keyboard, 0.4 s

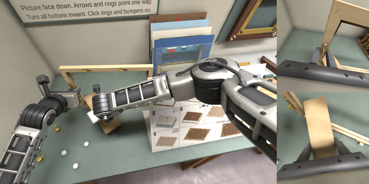R -155 493 283, -25 90 36, 78 -3 62, 72. L -270 399 348, -2 48 88, 100 0 2, 21. Base. Head 5 50. Camera 532, 0 76 64, 100 0 0

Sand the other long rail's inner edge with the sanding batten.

R> d2 s3 x10 L> x21
